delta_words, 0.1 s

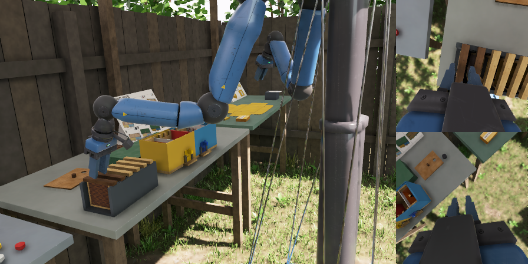R 314 162 1708, -27 85 46, 86 0 51, 19. L -346 365 973, -28 95 14, 43 0 90, 34. Base. Camera 505, -1 25 97, 100 6 0

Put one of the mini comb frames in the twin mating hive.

R right 0 L right 1 down 20 away 1 tipaway 0 B500500500
